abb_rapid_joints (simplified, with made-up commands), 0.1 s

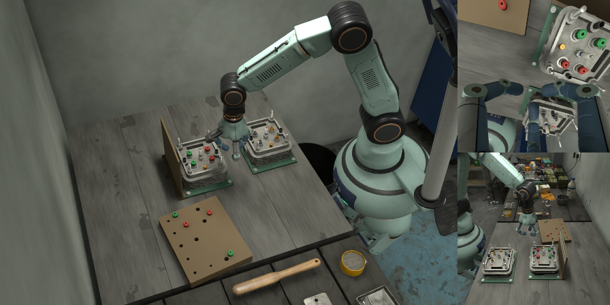R joints 17 12 109 4 50 82, 404 -121 151, -1 0 -100, -19 -98 0, 31, tips 0 -26 133, 19 11 133, -19 11 133. Torso joints 238. Base. Camera 791 885 1287, -24 -64 -73, -94 34 1
MoveAbsJ [16.6,11.8,109.4,3.6,50.4,82.0], v10, fine, tool0;
g_MoveTo 30.7;
Set_thumb [0.0,-26.4,132.6];
Set_index [19.3,10.8,132.5];
Set_middle [-18.6,10.8,132.8];
Set_torso [238.1];
Set_base [0.0,0.0,0.0];

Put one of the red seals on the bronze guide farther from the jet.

MoveAbsJ [14.2,13.2,107.0,3.1,51.3,85.2], v150, fine, tool0;
g_MoveTo 26.6;
Set_thumb [0.0,-21.4,132.6];
Set_index [18.6,10.4,132.5];
Set_middle [-17.9,10.6,132.8];
Set_base [0.0,0.1,0.0];
